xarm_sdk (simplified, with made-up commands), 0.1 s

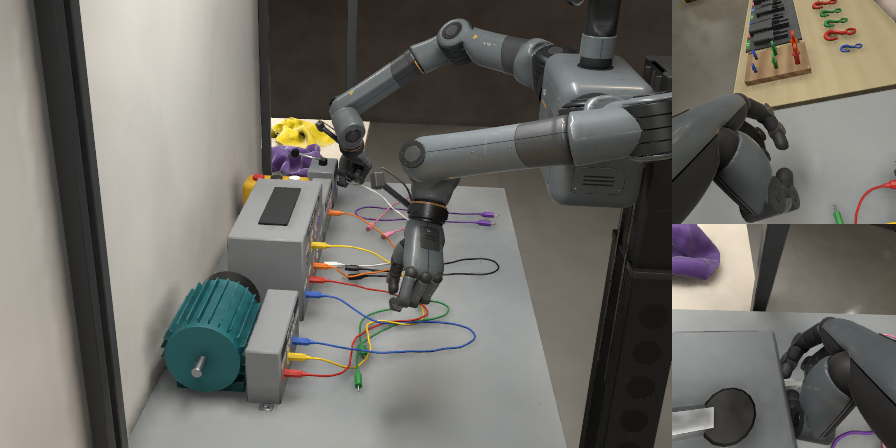R 579 -462 37, 32 0 -95, -54 -83 -18, 0, tips 9 35 106, 25 56 110, 6 45 63, -14 43 56. L 412 470 203, 37 -6 -93, 29 -94 17, 9, tips 17 -28 107, 26 -65 109, 6 -43 75, -13 -40 66. Base. Camera 389 1640 847, 9 -91 -40, -99 -11 1
right.set_servo_cartesian([579.3, -462.3, 36.6, -169.4, -15.1, -35.7])
right.set_gripper_position(0)
right.move_thumb(9.2, 35.3, 106.5)
right.move_index(24.8, 56.4, 110.0)
right.move_middle(5.6, 44.9, 63.4)
right.move_ring(-13.5, 42.6, 56.4)
left.set_servo_cartesian([412.1, 470.1, 202.9, 169.5, -19.2, 20.5])
left.set_gripper_position(82)
left.move_thumb(16.7, -28.5, 107.2)
left.move_index(25.6, -64.9, 108.6)
left.move_middle(5.6, -43.4, 75.0)
left.move_ring(-13.1, -40.5, 66.2)
base.move(0.0, 0.0, 0.0)

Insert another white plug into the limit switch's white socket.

right.set_servo_cartesian([579.1, -461.6, 36.1, -169.5, -15.1, -35.6])
right.set_gripper_position(10)
right.move_thumb(10.2, 32.4, 105.9)
right.move_index(25.3, 60.4, 108.9)
right.move_middle(5.6, 44.8, 64.5)
right.move_ring(-13.6, 42.1, 57.4)
left.set_servo_cartesian([411.7, 470.6, 202.7, 169.5, -19.2, 20.5])
left.set_gripper_position(84)
left.move_thumb(16.8, -28.5, 107.2)
left.move_index(25.4, -64.2, 108.3)
left.move_middle(5.6, -43.5, 74.4)
left.move_ring(-13.2, -40.5, 66.3)
